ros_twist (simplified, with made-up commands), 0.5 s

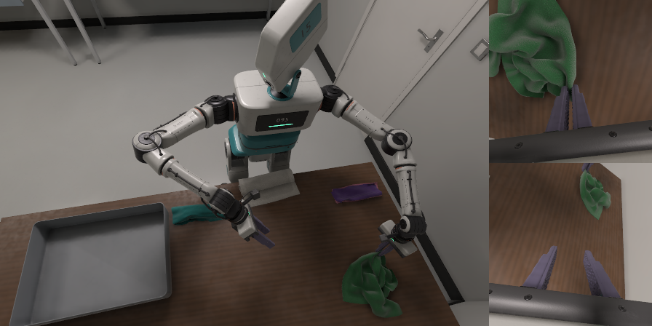R 538 -128 1019, 34 58 -74, 91 1 42, 51. L 646 367 854, 17 4 -98, -96 -21 -17, 7. Base. Camera 718 -305 1888, -49 15 -86, 19 98 6

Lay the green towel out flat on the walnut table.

right_twist: {linear: {x: 0.000, y: 0.000, z: 0.000}, angular: {x: 0.00, y: 0.00, z: 0.00}}
right_gripper: {position: 0.051}
left_twist: {linear: {x: 0.000, y: -0.056, z: 0.183}, angular: {x: 0.02, y: -0.09, z: -0.02}}
left_gripper: {position: 0.004}
cmd_vel: {linear: {x: 0.000, y: 0.000}, angular: {z: 0.000}}
